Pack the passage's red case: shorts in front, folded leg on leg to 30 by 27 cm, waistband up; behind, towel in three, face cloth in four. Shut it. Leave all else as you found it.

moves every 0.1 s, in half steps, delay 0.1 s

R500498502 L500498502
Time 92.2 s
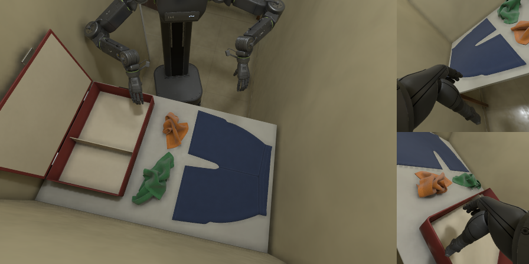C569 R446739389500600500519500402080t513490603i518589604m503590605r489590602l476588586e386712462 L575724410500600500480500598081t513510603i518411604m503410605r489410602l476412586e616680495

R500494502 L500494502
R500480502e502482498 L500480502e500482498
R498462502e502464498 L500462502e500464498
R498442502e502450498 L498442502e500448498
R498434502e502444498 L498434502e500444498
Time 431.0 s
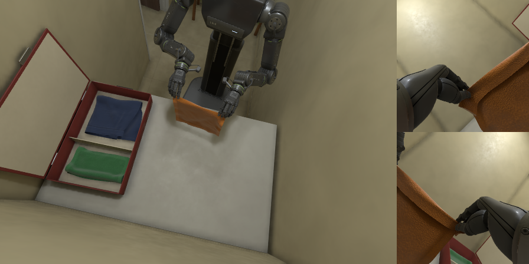C569 R496700368485567427487426434000t513532605i519545606m502544606r489538602l477540592e472721474 L546699348465567434531574559000t514467605i518455606m503456606r489462602l477460591e621726429

R499504504502502500500 L502504502502500498500
R499508506506502499500 L501508504504500497500
R499512506508502499500 L501512506507500495500
R499514506510502498500 L501514506509500494500
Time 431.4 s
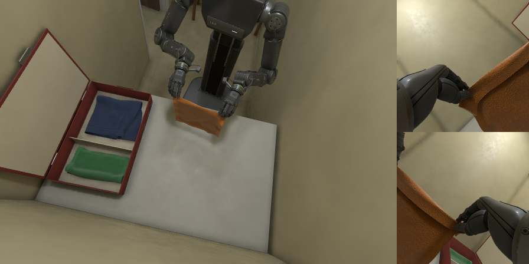C569 R496700368485567428487426434000t513532605i519545606m502544606r489538602l477540592e472722474 L546700348465567435531574559000t514467605i518455606m503456606r489462602l477460591e621726429

R501514508512502498500 L501516506509500494500
R501516508512502498500 L499518506509500494500
R501516508512502498500 L500518508511500494500
R501514508512502498500 L500518508511502494500
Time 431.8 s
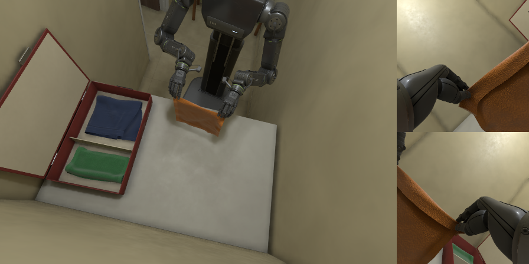C569 R497703369485571431485430430000t513532605i519545606m502544606r489538602l477540592e472721474 L546702349467571438533571563000t514467605i518455606m503456606r489462602l477460591e621726428

R501512508510500498500 L500516508509502494500
R501512506510500498500 L499512506507500495500
L499508504505500495500
hold
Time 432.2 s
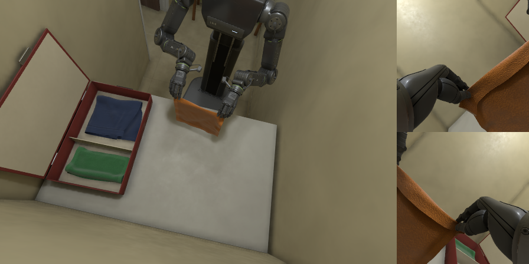C569 R497705370486576436484435426000t513532605i519545606m502544606r489538602l477540592e472721474 L546705350469575442535566567000t514467605i518455606m503456606r489462602l477460591e621726428

hold
L500502502
hold
hold
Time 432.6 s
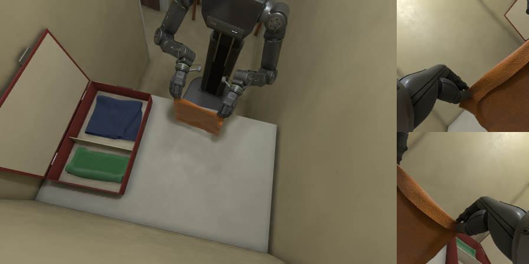C569 R497706370486577437484436425000t513532605i519545606m502543606r489538602l477540592e472721474 L546706350470576443536565567000t514467605i518455606m503456606r489462602l477460591e621726428

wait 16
R500510502502502500500 L500510502504500499500
R502522502504502499500 L498522500506502497500e506498499
R502532500506500497500 L498532500507502497500e506498499
R502536498507500497500 L496536499507502497500e506498499
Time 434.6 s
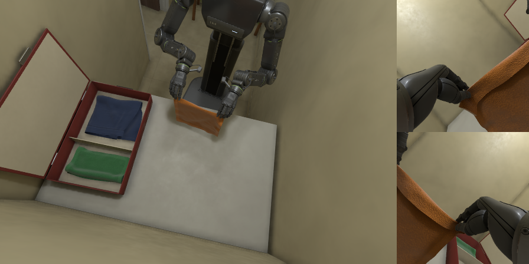C569 R497707370486577438484436425000t513532605i519545606m502543606r489538602l477540592e472722474 L546707350470577444536564568000t514467605i518455606m503456606r489462602l477460591e621726428

R499538496510500498500 L495538497509500496500
R499536494510500498500e497498496 L495538495509500494500
R495536487512500498500e496494491 L491538487509500494500
R492534477512500498500e497494482 L490536480509500494500
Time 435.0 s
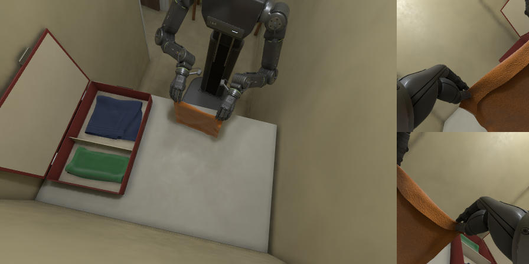C569 R497713369487580441483440422000t513532605i519545606m502543606r489538602l477540592e473722474 L545713350472580448538560571000t514467605i518455606m503456606r489462602l477460591e622726428

R488534468512500498500e497492476 L486534470511500494500
R485534462512500498500 L485534462511500494500
R482536461510500498500 L484534460511500496500
R482536461510500498500 L484536460509500496500
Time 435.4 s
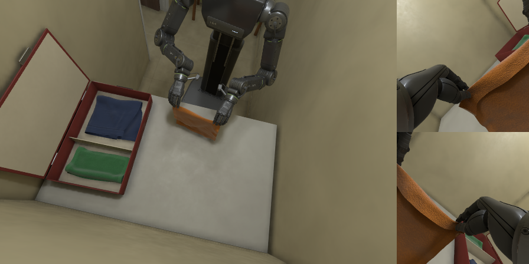C569 R496719365488584447482446418000t513532605i519545606m502543606r489538602l477540592e472721471 L543719345475584452540554574000t514467605i518455606m503456606r489462602l477460591e619725425

R484538460509500496500 L484538460509500496500
R484536460510500498500 L484538460507500495500
R484538460510500498500 L484538460507500495500
R482538459510500498500 L484538460507500495500
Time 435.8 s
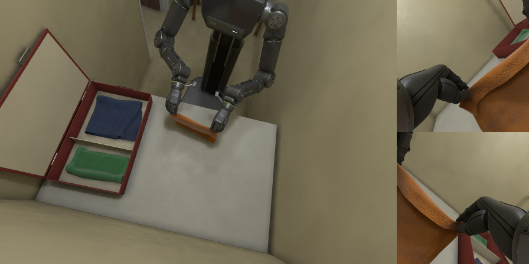C569 R493726358490587452482451415000t513532605i519545606m502543606r489538602l477540592e473720466 L541726339477587457541549577000t514467605i518455606m503456606r489462602l477460591e616724421

R482538461510500498500 L484538460509500496500
R482536461508500499500 L484538460509500496500
R485536462508500499500 L484536460507500497500
R485536462508500499500 L485536462507500497500
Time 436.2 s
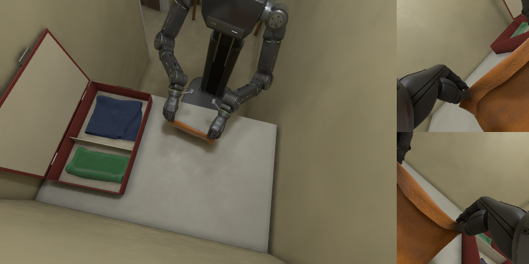C569 R490732351491590457481456412000t513532605i519545606m502543606r489538602l477540592e474718461 L538732332479590461542544579000t514467605i518455606m503456606r489462602l477460591e611723416

R485534464508500499500 L485534464507500497500
R485532466508500499500 L485532466507500497500
R488532468508500499500 L488530468507500497500
R488530470508500499500 L488528470505500495500
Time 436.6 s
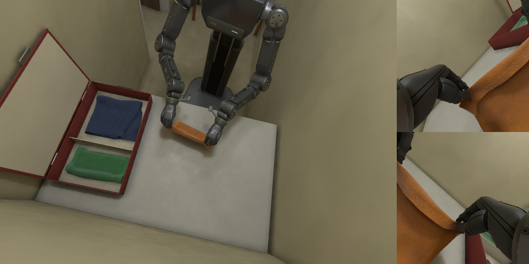C569 R488738345492592461481460410000t513532605i519545606m502543606r489538602l477540592e475716456 L535739326481592465543540581000t514467605i518455606m503456606r489462602l477460591e607720412

R489528472 L490526471506500497500
R489524474506500499500 L489526474506500497500
R490522478 L492522477
R490518480504502499500 L492520479504500497500
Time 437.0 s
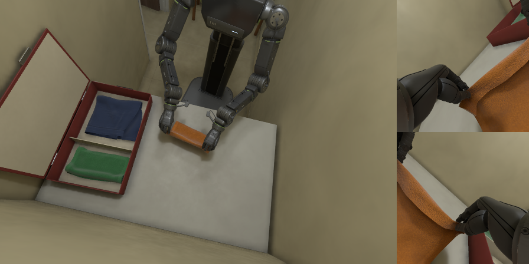C569 R486743340492593464481464409000t513532605i519545606m502543606r489538602l477540592e477713451 L533743321483593468544536582000t514467605i518455606m503456606r489462602l477460591e603718408

R493512487504502499500 L495512487
hold
hold
hold
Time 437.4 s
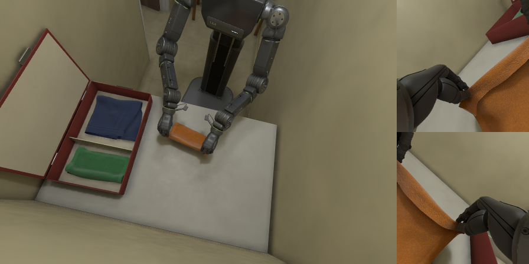C569 R484746337493594467480466408000t513532605i519545606m502543606r489538602l477540592e478712448 L532746318484594470544534583000t514467605i518455606m503456606r489462602l477460591e601716406

hold
hold
hold
R502498502
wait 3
R503504504502500500500 L502504502504500497500
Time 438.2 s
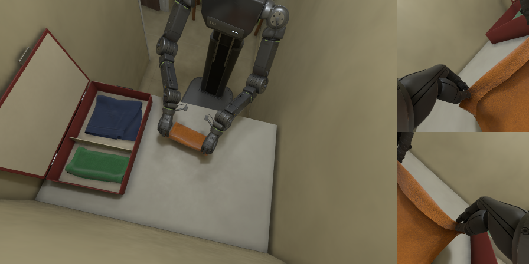C569 R485746337493594467480466408000t513532605i519545606m502543606r489538602l477540592e478712448 L532746318484594470544534583000t514467605i518455606m503456606r489462602l477460591e601716406

R505512505506500499500 L504510501506498497500
R507518507510500498500 L504516501509498496500
R510520508512502498500 L507518503509496496500
R510522510514502497500 L507520505511496494500
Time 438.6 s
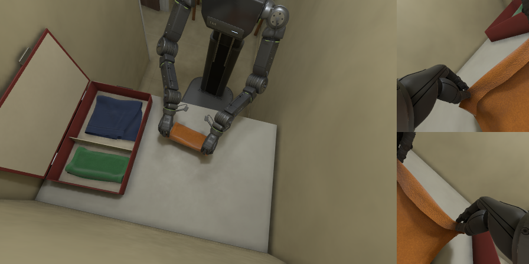C569 R485748337493595470479469407000t513532605i519545606m502543606r489538602l477540592e479712447 L533748318486595473544531584000t514467605i518455606m503456606r489462602l477460591e600716405

R513522514514502497500 L509520506513496493500
R514520518516502497500 L510520510513500491500
R515520524515504495500e501498496 L513520516515502491500
R516520532517504495500 L515518524515502491500
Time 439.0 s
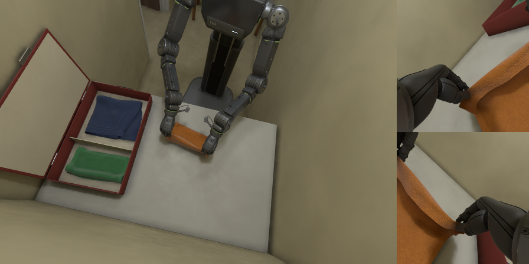C569 R487752340495597477478477405000t513532605i519544606m502543606r489538602l477540592e480712446 L534752319490597479544523587000t514467605i518455606m503456606r489462602l477460591e599715405

R517518537518504497500 L514518532517504491500
R518518543520504496500 L515518538517504493500
R519516545520504496500 L516518540517504493500
R518516543519504494500 L515516538517504491500
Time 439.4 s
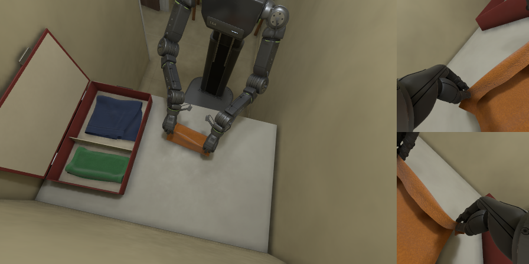C569 R490755346497599487475487404000t513532605i519544606m502543606r489538602l477540592e480712447 L537755324494599488546513588000t514467605i518455606m503456606r489462602l477460591e601716405

R518514541519504494500 L517516533517504491500
R518514539517504495500 L514514532517504491500
R515512538517504495500 L514512530517504491500
R515512534515502495500 L514510530517504491500
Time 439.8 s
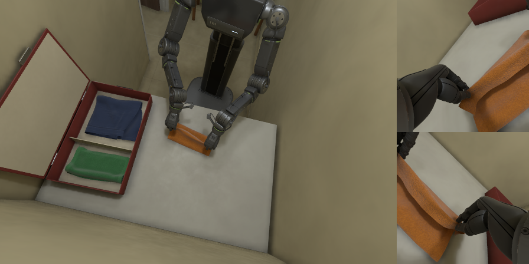C569 R493758352500600497472497404000t513532605i519544606m502543606r489538602l477540592e480714449 L539758329499600498549503587000t514467605i518455606m503456606r489462602l477460591e603717406

R514512532515502495500 L513510528515504491500
R512514530516502497500e498498500 L511512524513504493500
R511514526514504497500e495496497 L510514520511502494500
R510518522512504498500e493494495 L510518519511502494500
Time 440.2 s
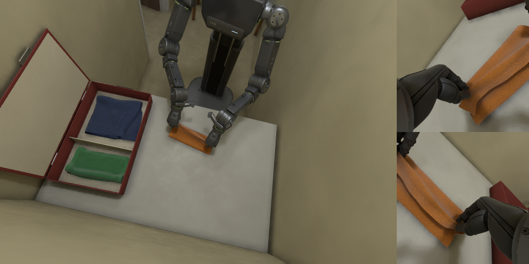C569 R496760357502600506471506404000t513532605i519544606m502543606r489538602l477540592e481715451 L541760334503600506550494586000t514467605i518455606m503456606r489462602l477460591e604717406

R508520519509502496500e493494495 L507520515509502494500
R505514513507502497500e495494495 L506516511
hold
R501502504502500500500
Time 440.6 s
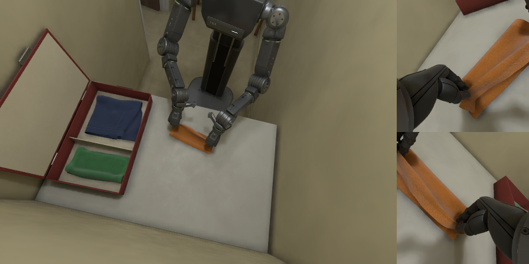C569 R497763360504599511470512405000t513532605i519544606m502543606r489538602l477540592e480714450 L543763336506599510551488585000t514467605i518455606m503456606r489462602l477460591e604717406

hold
L500498502
hold
L500500502
R498502502498500500500 L500502502
R498506500496500501500 L500506502498500502500
R498510500494498503500 L502510502496500503500
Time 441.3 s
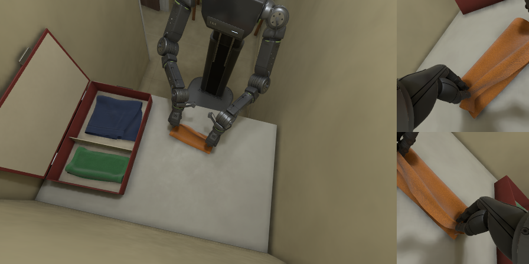C569 R497764360504599511470512405000t513532605i519544606m502543606r489538602l477540592e479714450 L543764336506599510551488585000t514467605i518455606m503456606r489462602l477460591e604717406

R498514500494498503500 L502514502494498503500
R500516500493498503500 L502514502493498503500
R500516500492498501500 L502516502493498503500
R500514500492496501500 L502514502493498503500
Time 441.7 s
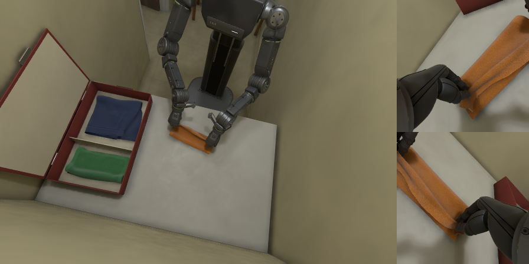C569 R497766360502600508471509405000t513532605i519544606m502543606r489538602l477540592e480715451 L543766336505600508551491586000t514467605i518455606m503456606r489462602l477460591e604718407

R498514500 L502514502494498503500
R498512500494498503500 L502512502494500503500
R498510500 L502510502
hold
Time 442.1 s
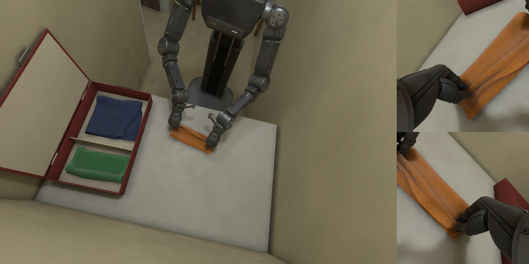C569 R497768359501600505472505404000t513532605i519544606m502543606r489538602l477540592e480716452 L543768336502600505550495586000t514467605i518455606m503456606r489462602l477460591e605719409

R500504500498500500500
hold
hold
hold
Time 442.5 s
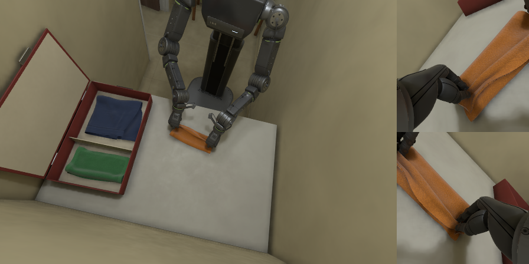C569 R497769359501600503472503404000t513532605i519545606m502543606r489538602l477540592e480716452 L543769336502600504550496586000t514467605i518455606m503456606r489462602l477460591e605719409

R498500502
R500498502
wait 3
R498502502t505537478m502488493
Rt504529485i497483492m502493495r500505501l499504501 L500500502498498500500t502473486i498518492m501506496r500496501l499496501
Rt501507496i499501499m500507499r499516502l497513502 Lt500495496i499500498m500493499r499488501l498485502
R498502502498500500500t499486500i500516500m499519501r499523500l499523501 L502502502t498515500i500484499m500482499r500478501l499479501
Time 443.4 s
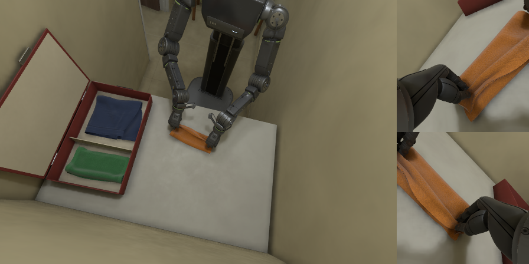C569 R497769359501600503472503404000t513532605i519545606m504543606r489538602l477540592e480716452 L543769336502600504550496586000t514467605i518455606m503456606r489462602l477460591e605719409

Rt499481500i498519499m500516500r500520499l501520499 L502502502498500500500t498520500i500482499r500480500l501480500
R498502502t499479500i498519498m500514499r501512499l502512498 L502500502498500502500t498522501i500481499m501486500r501488499l502489499
R500500502498500500500t500484499i499509499r501506499l502505499 Lt499516499i500491499m500494500r501493499l501494499
R501500504t500495500i500502500m500503500l501503499 L501498504498500502500t500511499i500498500l501497499
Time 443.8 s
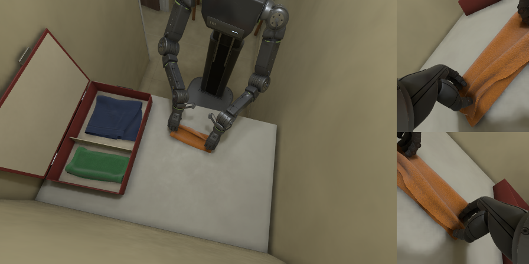C569 R496769359500600502472502404032t512517605i518562605m503561606r489562603l476563592e480716453 L543769336502600502550497587032t513483604i518438605m503438605r489439603l476437593e605719410

R501500504498500500500t500502500 L501500504496500501500t500506499
Ri500500501r500499500l500500499 Lt500501500r500501500l500500499
R498500502498500500500t500509500i500498500m500499500r500495500l500496500 Lt501487500i500505500m500503500r500504500l500504500
Rt501512498i500495499m500497499 L502500502498500502500t502476497i500509498m501505499
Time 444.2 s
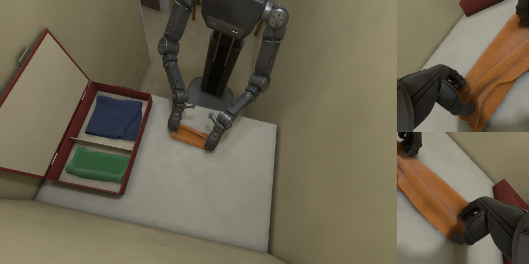C569 R496769359500600502472502404039t512513604i518565606m503564605r489564602l477565591e480716453 L543769336501600501550499587044t512492603i518436605m503436605r490436603l477435592e606720411

R500500502498500500500t501509499r500496500l500496500 Lt502472494i500512497m501507498r500504500l500503500
R500500502t500504500m500497500r500497500l500497500 Lt501483496i500508498m500506499r500505500l500504500
Rt500499500r500497500l500497500 L500498502498500500500t500496500i500503500m500505500r500506500l500506500
Rr500497500l500497500 Lt499505503r500506500l500506500
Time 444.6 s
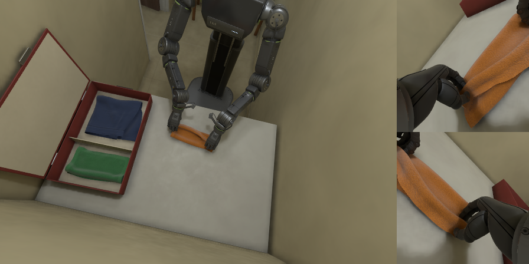C569 R496770359500600501472501404025t513523603i518561605m503561605r489559602l477561591e480717454 L543770336500600501550500587010t514467600i518446603m504443603r490441603l477439592e606720411

Rt500499500m500499500 Lt499506503i500500501m500502501r500505500l500505500
Rt500499501i500500501 Lt499505502r500504500l500504500
Rt500499501 L500500502t499504501m500501501r500503499l500503500
Rr500499500l500499500 Lm500501500r500503499l500503500
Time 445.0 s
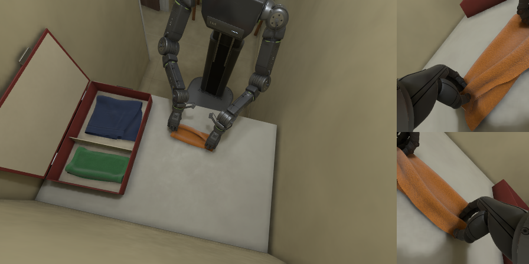C569 R496770359500600501472501404026t513521604i518561605m503560605r489556602l477558591e480717454 L543769336500600500550500587013t513472603i518446604m504445605r490448603l477446592e606720411

Ri500499500m500499500l500498500 Lt500503501i500500501
R500492502m500498500r500498500 L500492502
R500478502 L500482502t500502501
R500466502498498500500 L502468502m500501500l500501500
R502456502 L504458501r500501500
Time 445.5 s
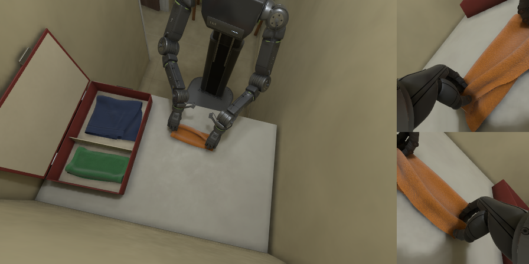C569 R496769359500600501472501404026t513520604i518560605m503559605r489554602l477556591e480717454 L543769336500600500550500587017t513476604i518446605m504446605r490451602l477449592e606720411

R502454502498494500500l500499500 L506452501496498503500l500501500
R502452502496488501500t500494500i500504500m500506500r500510500l500510500 L510448500493496503500t500505500i500495500m500493500r500491500l500492500
R503454504496482501500 L516446501491494504500t500509500i500490500m500489500r500485500l500485500
R503454504494480501500r500509500 L522444500489492506500l500487500
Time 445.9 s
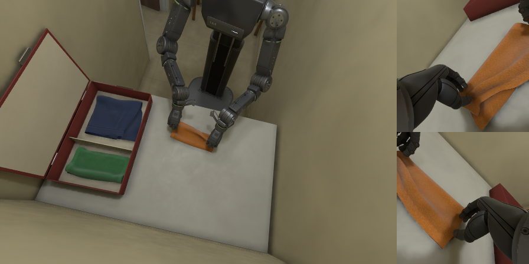C569 R497762359500600499475499403028t513519604i518561605m503559605r489556602l477557592e478716454 L544762336499600498549502587019t513477604i518445605m504446605r490450602l477448592e608720411

R505458505494478499500 L531444500489492506500r500492500l500491500
R505460505494478499500l500501500 L534446498487492507500
R507466505494478501500 L538450499489492504500t500501500
R507472505496480501500 L540456496489492504500
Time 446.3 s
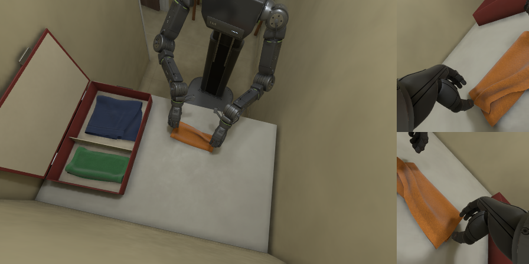C569 R497755359500600496487496401036t513515604i518564605m503564605r489565602l477566592e473714455 L548753335496600492545509589036t513485604i518436605m504436605r490436602l477434592e613720413

R507480507496482501500 L540460496491494504500
R507484507496484501500 L538466497491494504500
R505490505496488501500 L530474498493496503500
hold
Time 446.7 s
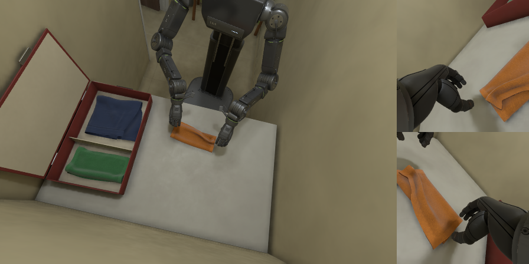C569 R498751360500600494497494400037t513515604i518564605m503564605r489565602l477566592e471713456 L555746334494599486541515590036t512485604i518436605m504436605r490436602l477434592e619720414

hold
hold
L500498502
hold
R501498504
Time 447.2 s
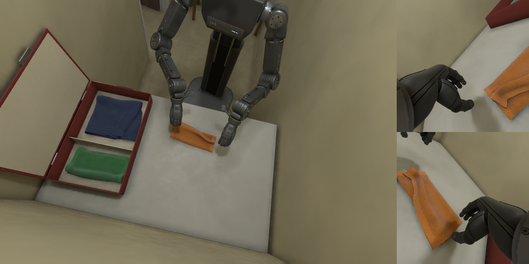C569 R499751360500600493501493400037t513515604i518564605m503564605r489565602l477566592e470713456 L557745333493598484540517590036t512485604i518436605m504436605r490436602l477434592e621720415

R504502509500504500500
R509508517500508500500 L500498502
R512514522500512498500
R517518527500514498500
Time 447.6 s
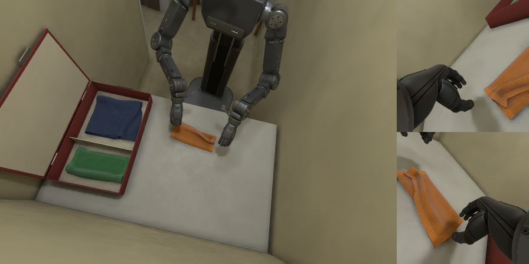C569 R499752361500600493498493400037t513515604i518564605m503564605r489565602l477566592e470714457 L557745334493598484540517590036t512485604i518436605m504436605r490436602l477434592e621720415

R518522531500516500500
R521526535500518500500
R521528537502520500500
R521530537502522500500e523520522
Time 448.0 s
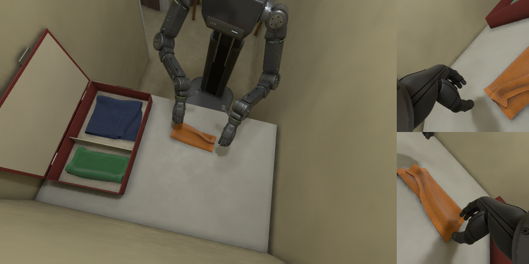C569 R502755366499600493489493401037t513515604i518564605m503564605r489565602l477566592e473717461 L557745333493598484540517590036t512485604i518436605m504436605r490436602l477434592e621720415

R521534537502522500500
R523536536504520499500
R521536537506518499500
R521536537508518499500
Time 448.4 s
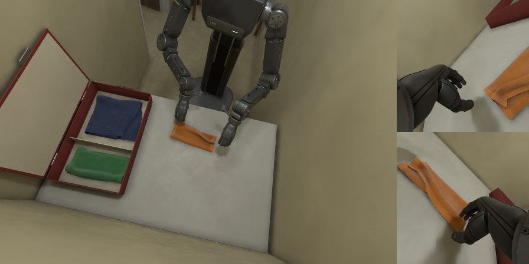C569 R506761372499600494477494403037t513515604i518564605m503564605r489565602l477566592e477721465 L557745333493598484540517590036t512485604i518436605m504436605r490436602l477434592e621720415

R517536533510516498500
R513536526510514498500
R508536519509508496500
R504532511509504496500
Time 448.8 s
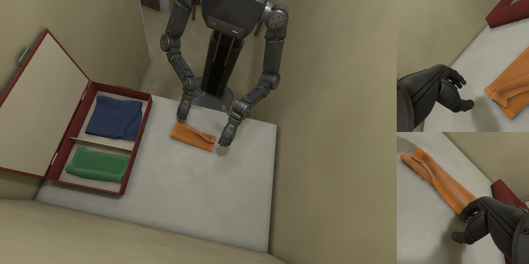C569 R509767376500600500469500405037t513515604i518564605m503564605r489565602l477566592e481723467 L557745334493598484540517590036t512485604i518436605m504436605r490436602l477434592e621720415

R501522506507502497500
hold
R500504502
R500500502
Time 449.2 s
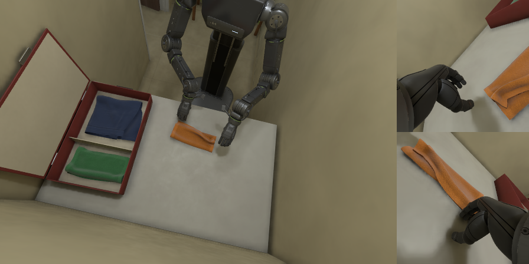C569 R509771377502600503467504406037t513515604i518564605m503564605r489565602l477566592e483724467 L557745333493598484540517590036t512485604i518436605m504436605r490436602l477434592e621720415

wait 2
R500500502
R500502502
R500504500
R498502498
R497500494
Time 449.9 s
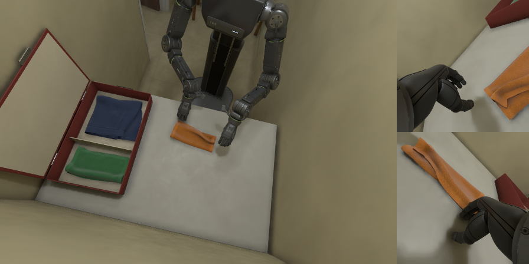C569 R509771377502600504467504406037t513515604i518564605m503564605r489565602l477566592e483724467 L557745333493598484540517590036t512485604i518436605m504436605r490436602l477434592e621720415

R497500493
R496500491
R496502491
R496500491
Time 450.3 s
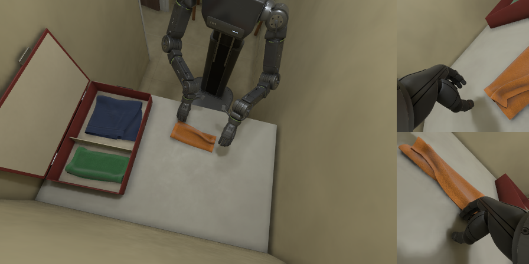C569 R509772376502600504467504406037t513515604i518564605m503564605r489565602l477566592e483724466 L557745333493598484540517590036t512485604i518436605m504436605r490436602l477434592e621720415

R496500491
R496500491i500501500
R496502491
R496500491
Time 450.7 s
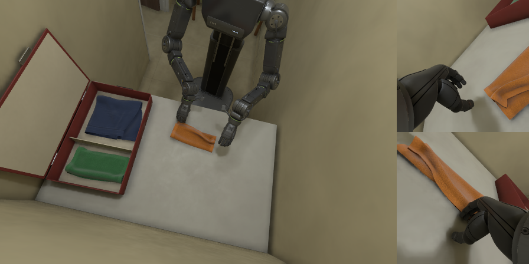C569 R508772374502600504467504406036t513515604i518563605m503564605r489565602l477566592e483723464 L557745334493598484540517590036t512485604i518436605m504436605r490436602l477434592e621720415

R496500491
R496500491i500502500
R496500491
R497500493i500503500
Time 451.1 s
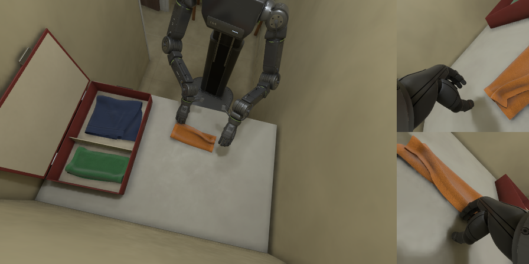C569 R507772372502600504467504406036t513514604i518563605m503564605r489565602l477566592e484723463 L557745333493598484540517590036t512485604i518436605m504436605r490436602l477434592e620720415

R495500493
R494500491
R494500491i500502501
R497500493
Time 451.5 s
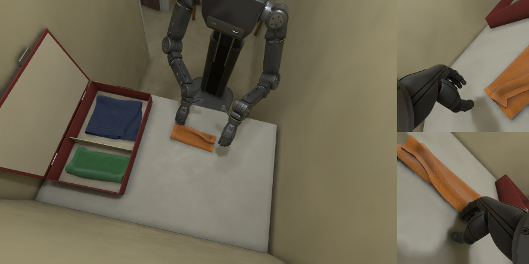C569 R507772371502600503467504406037t513514604i518564605m503564605r489565602l477566592e484722462 L557745334493598484540517590036t512485604i518436605m504436605r490436602l477434592e620720415

hold
hold
R500500500
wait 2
R501480506498494502500t500497500i501507500m500504500r500503500l500504500
